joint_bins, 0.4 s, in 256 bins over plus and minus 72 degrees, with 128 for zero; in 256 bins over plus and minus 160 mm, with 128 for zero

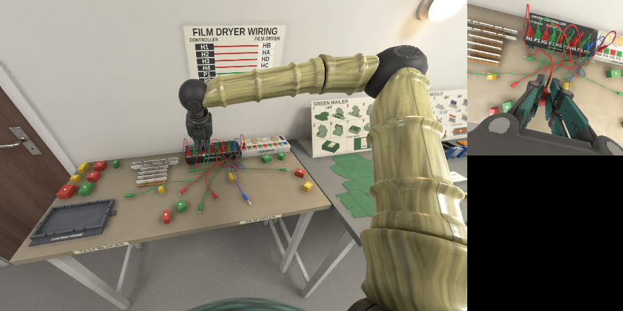R joints 120 37 71 116 92 78 88, 702 -76 224, 34 -5 -94, -19 -98 -2, 13. Torso joints 598. Base. Head -17 38. Camera 133 -25 609, 75 -23 -61, -29 -96 0

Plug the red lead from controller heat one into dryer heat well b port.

136 153 121 150 90 118 121 0 128 128 128 128 128 128
